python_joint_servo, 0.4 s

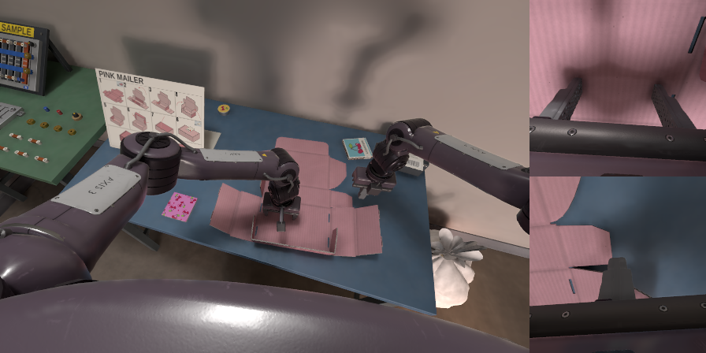R joints 67 38 -93 66 -67 -9 119, 529 -269 853, -1 0 -100, -5 -100 0, 0. L joints 64 6 -106 66 -60 -20 146, 451 -6 795, 7 0 -100, 4 100 0, 84. Torso joints 846. Base. Head 7 57. Camera 123 6 1543, 53 7 -84, 12 -99 0
right.servo_j([1.172, 0.668, -1.618, 1.160, -1.175, -0.166, 2.082])
right.gripper.move(0.000)
left.servo_j([1.112, 0.104, -1.844, 1.144, -1.047, -0.345, 2.549])
left.gripper.move(0.084)
torso.move(0.846)
base.move(0.000, 0.000, 0.000)
head.move(0.122, 1.000)

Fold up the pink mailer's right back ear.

right.servo_j([1.108, 0.615, -1.633, 1.056, -1.095, -0.166, 2.030])
left.servo_j([1.096, 0.101, -1.857, 1.123, -1.024, -0.345, 2.534])
head.move(0.124, 1.000)
